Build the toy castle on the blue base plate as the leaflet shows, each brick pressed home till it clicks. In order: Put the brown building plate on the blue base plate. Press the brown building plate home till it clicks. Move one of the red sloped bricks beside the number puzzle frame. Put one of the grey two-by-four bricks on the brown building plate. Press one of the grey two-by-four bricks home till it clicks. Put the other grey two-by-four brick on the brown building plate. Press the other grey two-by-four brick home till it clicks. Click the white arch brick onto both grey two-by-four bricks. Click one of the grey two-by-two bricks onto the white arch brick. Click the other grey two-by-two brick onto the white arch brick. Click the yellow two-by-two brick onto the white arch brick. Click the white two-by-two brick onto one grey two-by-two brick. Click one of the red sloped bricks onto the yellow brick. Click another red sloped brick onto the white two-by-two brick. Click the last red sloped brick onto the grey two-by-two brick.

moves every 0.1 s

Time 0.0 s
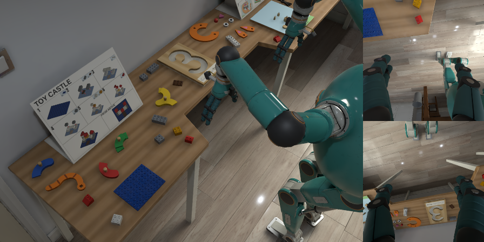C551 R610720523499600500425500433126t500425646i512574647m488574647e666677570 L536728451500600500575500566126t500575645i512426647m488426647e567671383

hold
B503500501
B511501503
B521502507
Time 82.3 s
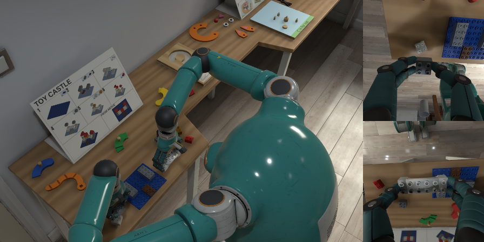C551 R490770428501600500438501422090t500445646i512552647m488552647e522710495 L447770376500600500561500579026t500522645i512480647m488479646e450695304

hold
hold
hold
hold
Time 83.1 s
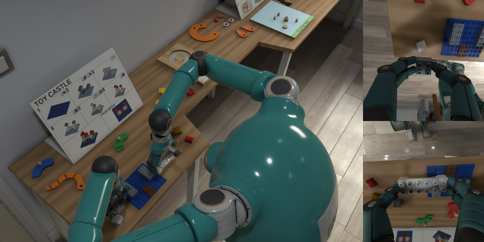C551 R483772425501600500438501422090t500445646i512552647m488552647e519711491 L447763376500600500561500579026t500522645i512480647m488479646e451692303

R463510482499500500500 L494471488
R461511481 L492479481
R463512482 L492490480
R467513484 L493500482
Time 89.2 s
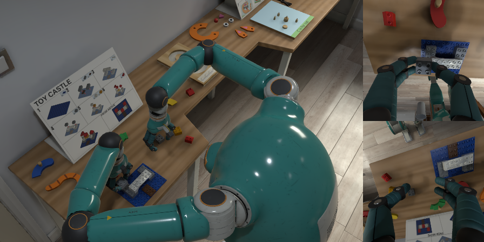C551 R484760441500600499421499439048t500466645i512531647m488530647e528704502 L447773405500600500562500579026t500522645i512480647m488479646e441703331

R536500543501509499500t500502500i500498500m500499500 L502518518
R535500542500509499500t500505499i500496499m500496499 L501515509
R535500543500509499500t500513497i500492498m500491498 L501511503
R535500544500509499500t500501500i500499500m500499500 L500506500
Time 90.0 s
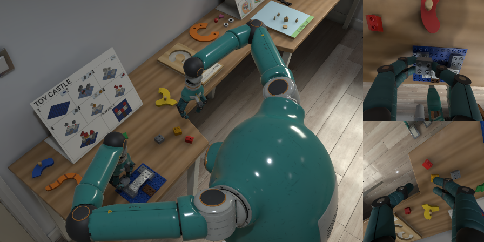C551 R512760476500600500408500460040t500471645i512527646m488528647e574698522 L447780410499600501561500579026t500522645i512480647m488479646e441708336

R520510525500504500500
R510512514
R503512504
R500508500
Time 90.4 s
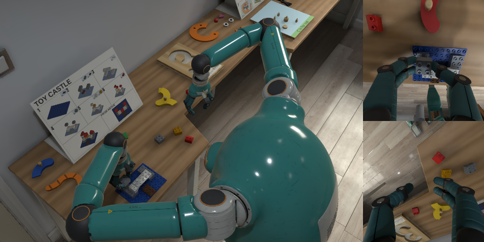C551 R520765485500600500407500464041t500470645i512528647m488528647e583697523 L447780410499600501561500579026t500522645i512480647m488479646e441708336

hold
hold
L499500500499500500500
L498501500
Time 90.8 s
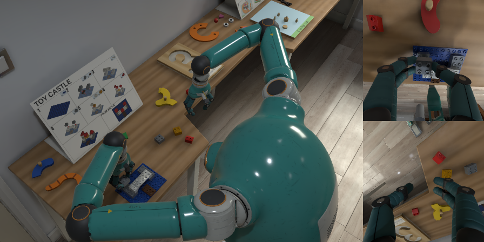C551 R520766485500600500407500464041t500470645i512528647m488528647e583697523 L447780410499600500561500579026t500522645i512480647m488479646e441708337

L499507500
L500513500
L500513500
L500507500
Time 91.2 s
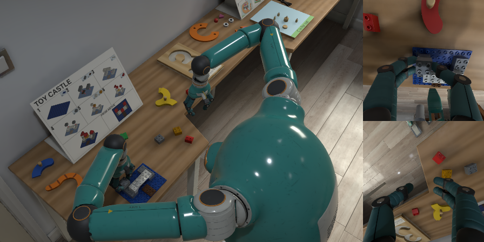C551 R519766485500600500407500464041t500470645i512528647m488528647e583697523 L447785410499600500561501579026t500522645i512480647m488479646e441710337

L500503500
hold
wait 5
L502502499499500501500t500478491i500518494m500517494
L504505498t500477490i500519493m500518494
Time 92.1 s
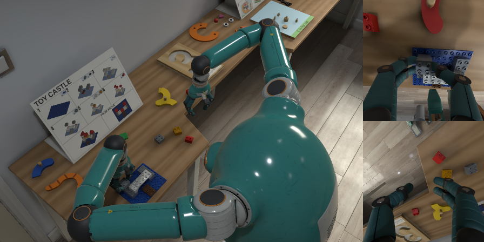C551 R519766485500600500407500464041t500470645i512528647m488528647e583697523 L447785409499600500561501579026t500522645i512480647m488479646e441710337

L503505499t500476490
hold
L500502500
L500503500
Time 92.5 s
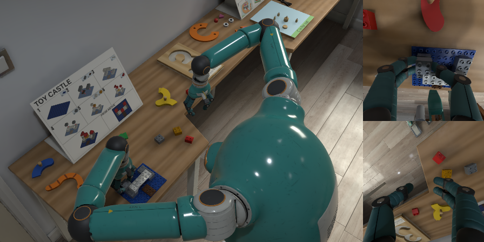C551 R519766485500600500407500464041t500470645i512528647m488528647e583697523 L448787409498600499561502579026t500522645i512480647m488479646e441711338

L500505500
L500507500
L500510500
L500512499
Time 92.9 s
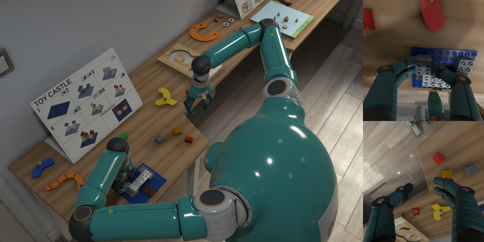C551 R520766485500600500407500464041t500470645i512528647m488528647e583697523 L448788409498600499561502579026t500522645i512479647m488479646e441712338

hold
hold
hold
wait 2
L500505499
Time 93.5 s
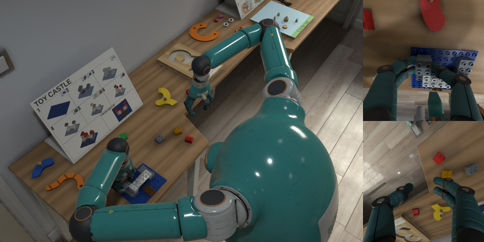C551 R520766485500600500407500464041t500470645i512528647m488528647e583698523 L448788409498600499561502579025t500522645i512479646m488479646e441712338

L500501499t500483493i500515495m500514495
L500501500t500494498i500505499m500505499
L500501500t500501500i500499500m500499500
Lt500502500i500498500m500498500
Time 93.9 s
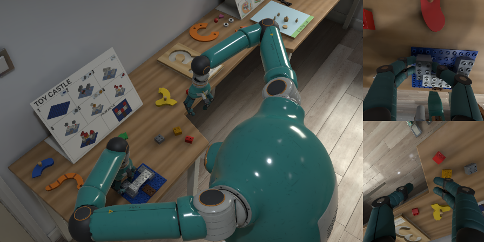C551 R520766485500600500407500464041t500470645i512528647m488528647e583697523 L448788409498600499561502579029t500524645i512478647m488478647e441712338

L500501500t500503500i500497500m500497500
Lt500503500i500496500m500496500
Lt500505500i500494500m500495500
hold
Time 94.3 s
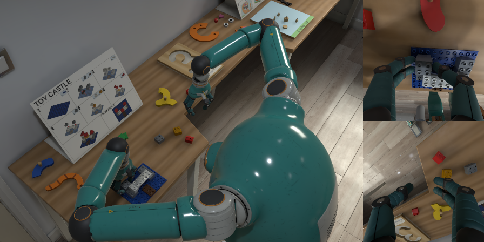C551 R519765485500600500407500464041t500470645i512528647m488528647e583697523 L448788409498600499561502579038t500528645i512473647m488473647e441712338

Li500497500
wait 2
L500499500
hold
L500496500
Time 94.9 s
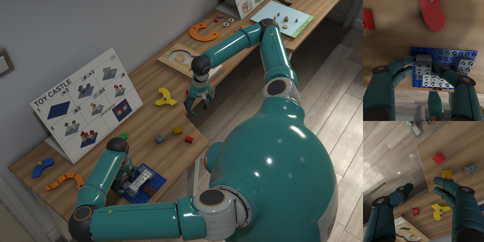C551 R519766485500600500407500464041t500470645i512528647m488528647e583697523 L448788409498600499561502579041t500530645i512471647m488472647e441712338

L500493500
L500485501500498500500
L502479504500495500500
L509477518500487500500e499489517
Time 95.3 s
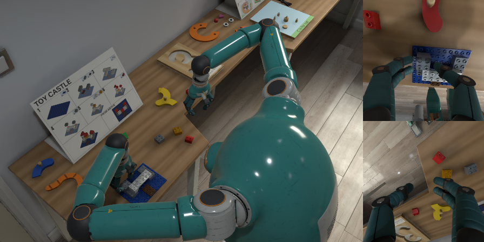C551 R519766485500600500407500464041t500470645i512528647m488528647e583697523 L448782410498600499558502581041t500530645i512471647m488472647e441709338

L517481533500479500500e500493534
L522487543500473500500
L523494546500470499500
L523498545500469500500
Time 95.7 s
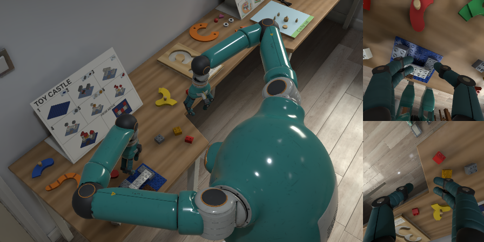C551 R520766485500600500407500464041t500470645i512528647m488528647e583697523 L457776427499600499525501597041t500530645i512471647m488472647e442708355

L522499542500470500500
L522500542501470500500
L521500542501469500500
L521501543501469500500
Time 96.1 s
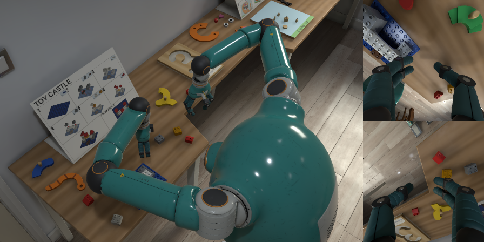C551 R519766485500600500407500464041t500470645i512528647m488528647e583697523 L466776445500600499480501598041t500530645i512471647m488472647e448711374

L522502544501470500500
L523505543501471500500
L521509541501473501500
L515516530501480501500
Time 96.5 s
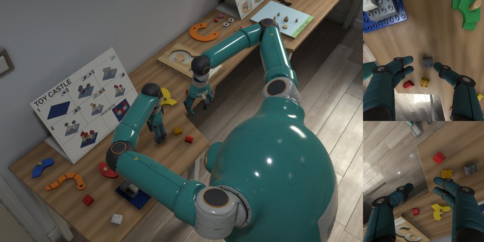C551 R520766485500600500407500464041t500470645i512528647m488528647e583697523 L475777461501600499444501583041t500530645i512471647m488472647e459713391

L510520519501486500500
L504518509501492500500
L501513503
L501507500
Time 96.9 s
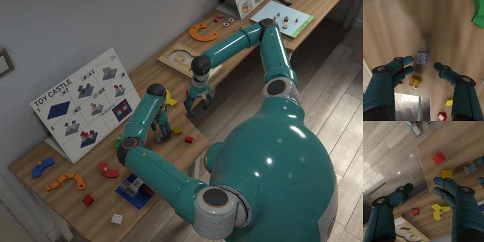C551 R519766485500600500407500464041t500470645i512528647m488528647e583697523 L478785468500600499430500571041t500530645i512471647m488472647e464717396

hold
hold
L499500500
hold
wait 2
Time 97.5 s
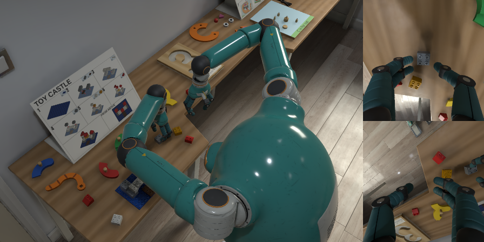C551 R520766485500600500407500464041t500470645i512528647m488528647e583697523 L478786468500600500430500572041t500530645i512471647m488472647e464718396

L500505499
L500511499500499500500
L500516499
L500517500
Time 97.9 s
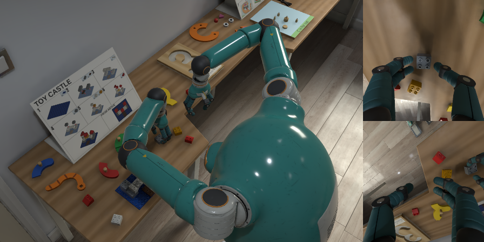C551 R520766485500600500407500464041t500470645i512528647m488528647e583697523 L478790468500600500430500571041t500530645i512471647m488472647e465720396

L500514500
L500510500
hold
L501502500
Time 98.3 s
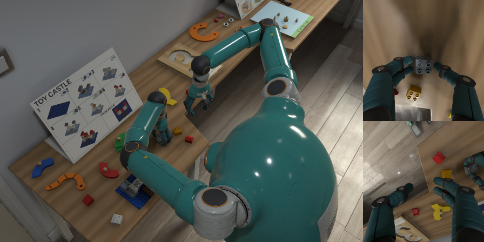C551 R519766485500600500407500464041t500470645i512528647m488528647e583697523 L478795468500600500430500571041t500530645i512471647m488472647e466722396

hold
Lt500496500i500505500m500505500
hold
Lt500496500i500505500m500505500
Lt500496500i500505500m500505500
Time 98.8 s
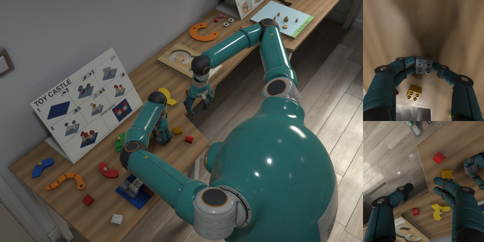C551 R519766485500600500407500464041t500470645i512528647m488528647e583697523 L478795468500600500430500571032t500526645i512476647m488477647e466722396

Lt500496500i500505500m500505500
Lt500496500i500505500m500505500
Lt500498499i500502499m500502499
Lt500492498i500507498m500506498
Lt500485495i500511496m500511496
Lt500483494i500513496m500513496
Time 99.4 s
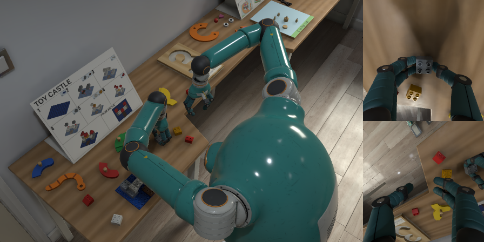C551 R519766485500600500407500464041t500470645i512528647m488528647e583697523 L478795468500600500430500571027t500523645i512479647m488479646e466722396

Lt500483494i500514496m500514496
hold
hold
L500492500500499500500
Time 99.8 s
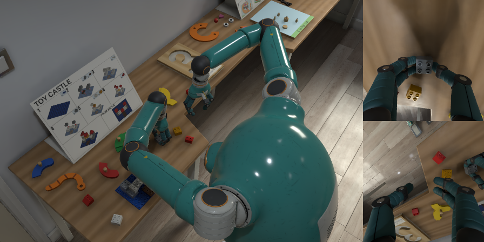C551 R519766485500600500407500464041t500470645i512528647m488528647e583697523 L478794468500600500429500571026t500523645i512480647m488480647e466722396

L500483499500495500500
L498472496500486500500
L497466492500476500500
L494467487500471500500
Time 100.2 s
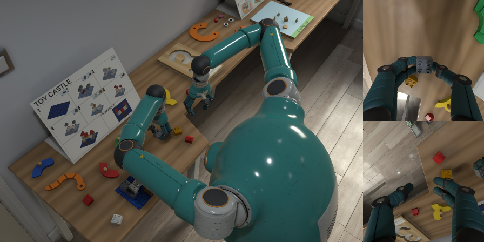C551 R520766485500600500407500464041t500470645i512528647m488528647e583697523 L478784466500600500417500556026t500523645i512480647m488480647e462717394

L492472482500469500500
L491480477500469500500
L490486474500470500500
L489492472499470499500
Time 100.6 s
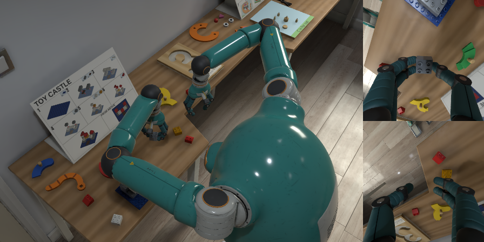C551 R520766485500600500407500464041t500470645i512528647m488528647e583697523 L473774456499600501400499508026t500523645i512480647m488480647e455713385

L489494472499469499500
L489498471499469500500
L488500471499470500500
L488502470500470500500
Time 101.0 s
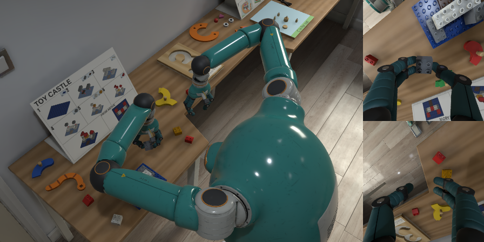C551 R520766485500600500407500464041t500470645i512528647m488528647e583697523 L468773443499600499407499463026t500523645i512480647m488480647e448714374

L488504469500469500500
L487507468499469500500
L488512470499471499500
L492520479500478499500
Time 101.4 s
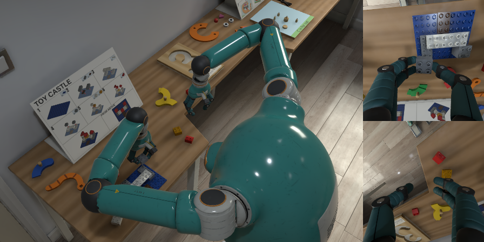C551 R520766485500600500407500464041t500470645i512528647m488528647e583697523 L464776431500600499428499430026t500523645i512480647m488480647e444716360

L496524489500486500500
L498521496
L499514500
L500507500
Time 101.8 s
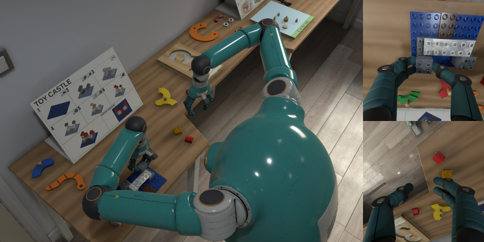C551 R520766485500600500407500464041t500470645i512528647m488528647e583697523 L462785428500600499438499422026t500523645i512480647m488480647e444721357

L500502500500500500500
L500500500
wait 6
L502503500t500479492i500517494m500517494
L503506500501499500500t500478491i500518493m500518493e500500499
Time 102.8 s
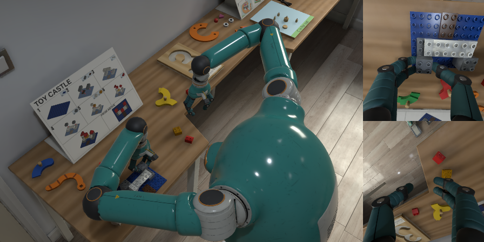C551 R519766485500600500407500464041t500470645i512528647m488528647e583697523 L463786428500600499438499422026t500523645i512480647m488480647e445722357

L502505499t500477491
L500502499
L500503500
L500504500
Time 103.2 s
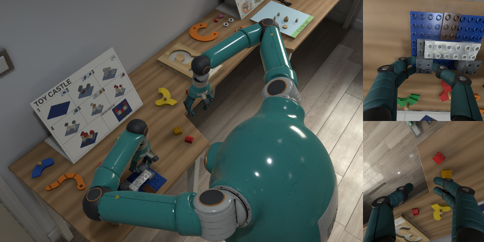C551 R520766485500600500407500464041t500470645i512528647m488528647e583697523 L463787428500600500438499421026t500523645i512480646m488480646e444722357

L501505500
L500507500
L500510500
L500512500
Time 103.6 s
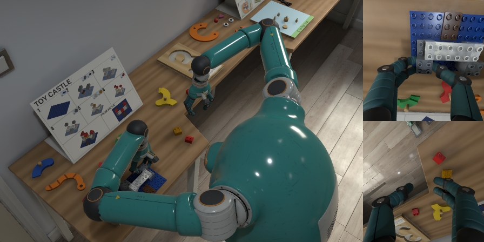C551 R520766485500600500407500464041t500470645i512528647m488528647e583697523 L463789428499600500438499421025t500523645i512480646m488480646e445722357

L500510500
L500510499
hold
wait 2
R493503499 L500505499
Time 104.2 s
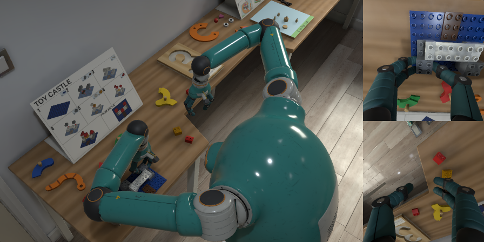C551 R520766485500600500407500464041t500470645i512528647m488528647e583697523 L463789428499600500438499421025t500523645i512481646m488481646e445723357

R486508498 L500502499t500482494i500513496m500513496
R475516495 L500501500t500494498i500505499m500505499
R467522493 Lt500501500i500499500m500499500
R464525492 L500500500t500502500i500498500m500498500
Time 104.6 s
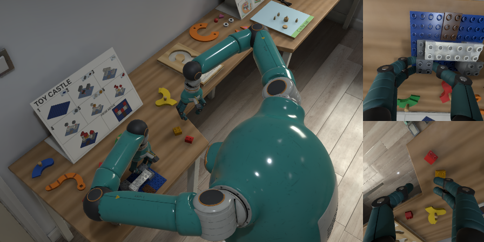C551 R510772483500600500406500465041t500470645i512528647m488528647e573704522 L463788428499600500438499421028t500524645i512479646m488480646e445722357

R466526492 Lt500503500i500497500m500497500
R475524494 L500497500t500504500i500496500m500496500
R484522496 L500493500t500505500i500494500m500494500
R492517498 L500485500500501500500t500502500
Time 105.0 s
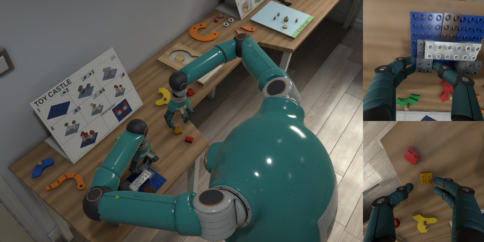C551 R499782480500600500406500465041t500471645i512528647m488528647e561713519 L463787428500600500438499421036t500529645i512475646m488475646e444722357

R498512499 L500476499500502500500t500501500
R500506500 L499464495500505500500
L498456490500508500500
L495456480500511500500
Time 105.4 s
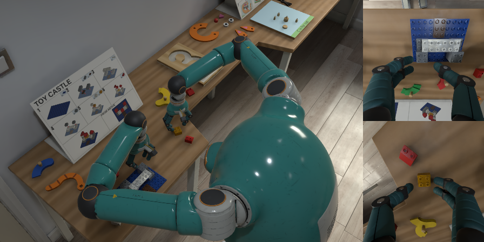C551 R498785480500600500406500465041t500471645i512528647m488528647e561715519 L463772426499600500433500426041t500530645i512472646m488472646e443714354

L492462468500512500500
L489473458499513499500
L488484452499513499500
L488494449499514499500
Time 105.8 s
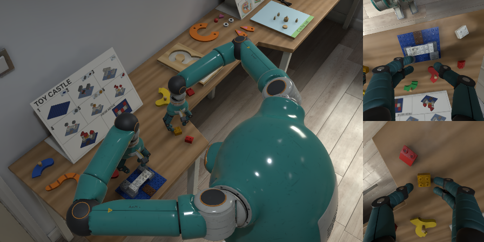C551 R498785480500600500406500465041t500471645i512528647m488528647e561715519 L458760410500600500420500440041t500530645i512472646m488472646e441706337

L488499448500514500500
L487500448500513500500e512486443
L487501447499513499500e517483444
L488502449499512499500
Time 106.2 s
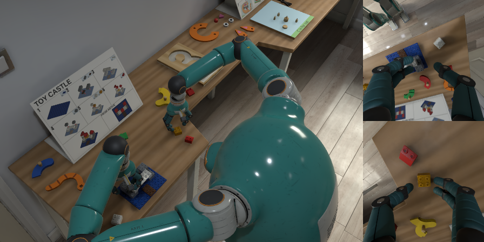C551 R498785480500600500406500465041t500471645i512528647m488528647e561714519 L453759387500600500409500458041t500530645i512472646m488472646e446700313

R500501500 L489504453500511500500
L491508462500508500500
L493510473500506500500
L496512485
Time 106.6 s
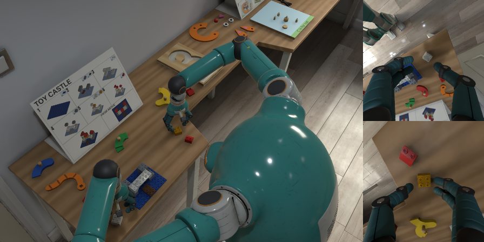C551 R498786480500600500406500465041t500471645i512528647m488528647e561714519 L449762370500600501405500470041t500530645i512472646m488472646e454695296

L499511495
L500507500
L500503501
hold
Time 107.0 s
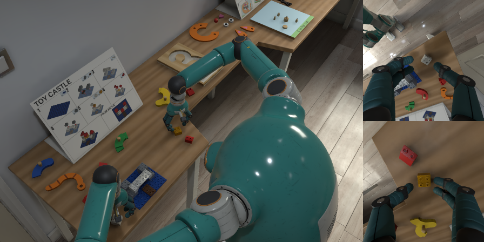C551 R498786480500600500406500465041t500471645i512528647m488528647e561714519 L449765369500600500404500470041t500530645i512472646m488472646e455696295

hold
R499505500
R499510499500499500500
R499515499
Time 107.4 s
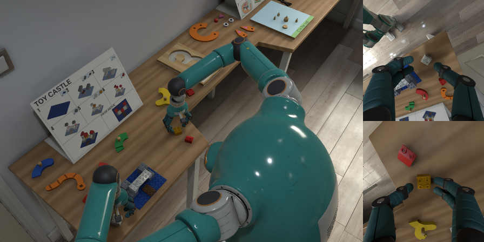C551 R498788480500600500407500464041t500471645i512528647m488528647e560716518 L449766369500600500405500470041t500530645i512472646m488472646e455696295

R499517500
R500515500e498504499
R500510500e498502500
R500504500
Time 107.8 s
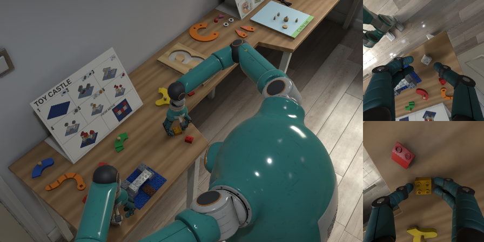C551 R497794480500600500407500464041t500471645i512528647m488528647e559718518 L449766369500600500405500470041t500530645i512472646m488472646e455696295

hold
hold
Rt500504500i500496500m500496500
Ri500495500m500495500
Rt500504500i500495500m500495500
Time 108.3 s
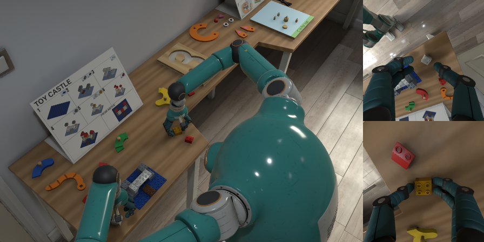C551 R498794480500600500407500464038t500472645i512527647m488527647e560718518 L449765369500600500405500470041t500530645i512472646m488472646e455696295

Rt500504500i500495500m500495500
Rt500504500i500495500m500495500
Rt500504500i500495500m500495500
Rt500502499i500498499m500498499
Rt500509497i500493498m500493498
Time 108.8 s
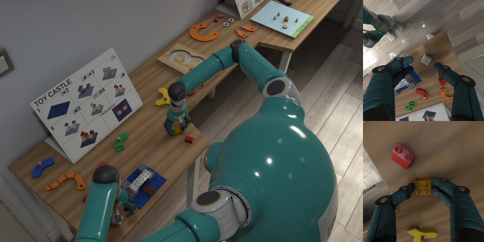C551 R498794480500600500407500464029t500476645i512522647m488521647e560718518 L449766369500600500405500470041t500530645i512472646m488472646e455696295

Rt500516494i500489496m500489496
Rt500517494i500487496m500487496
Rt500517494i500486495m500486495
hold
